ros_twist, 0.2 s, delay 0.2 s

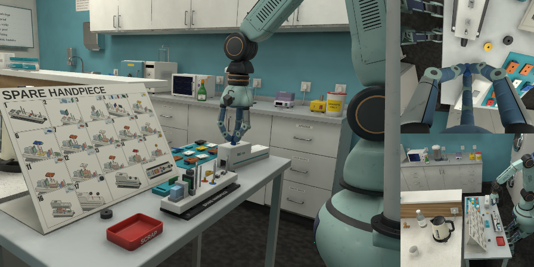R 330 0 124, 1 1 -100, 95 -31 1, 8, tips 0 -11 145, 10 6 146, -11 7 146. Base. Camera -75 800 327, 53 -82 -22, -83 -55 4

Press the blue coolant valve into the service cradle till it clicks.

twist: {linear: {x: -0.030, y: 0.192, z: -0.004}, angular: {x: -0.02, y: -0.07, z: 1.22}}
gripper: {position: 0.030}
thumb: {thumb_x: 0.000, thumb_y: 0.000, thumb_z: 0.000}
index: {index_x: 0.000, index_y: 0.000, index_z: 0.000}
middle: {middle_x: 0.000, middle_y: 0.000, middle_z: 0.000}
cmd_vel: {linear: {x: 0.000, y: 0.000}, angular: {z: 0.00}}
